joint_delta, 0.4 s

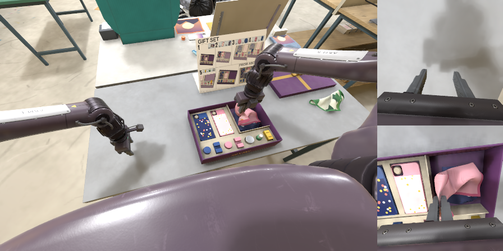R joints 102 64 -124 97 -66 2 -57, 457 -373 120, 0 0 -100, -2 -100 0, 4. L joints 90 40 -123 102 -57 -7 60, 428 192 47, 0 0 -100, -100 0 0, 55. Torso joints 818. Base. Head -14 60. Camera 121 -17 692, 48 -12 -87, -24 -97 0

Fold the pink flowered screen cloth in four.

R489490500500510496504496 B500500500
